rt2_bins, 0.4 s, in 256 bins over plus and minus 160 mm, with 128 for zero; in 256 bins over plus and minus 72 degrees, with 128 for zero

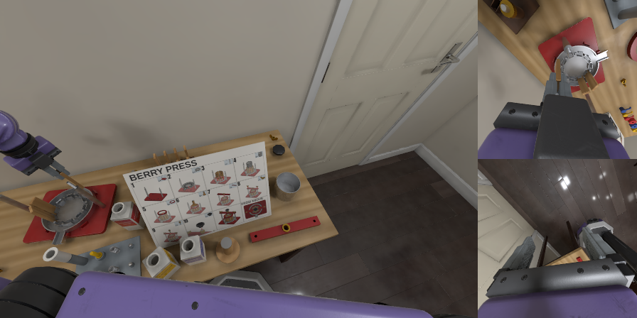R 451 -669 353, 0 1 -100, -100 6 0, 94. L 382 595 204, 1 -1 -100, -91 41 -1, 8. Base. Head 6 54. Camera 123 7 722, 58 6 -81, 10 -100 0

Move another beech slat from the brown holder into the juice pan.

0 128 128 128 128 128 128 0 62 162 101 128 129 152 255 128 128 128 128 128
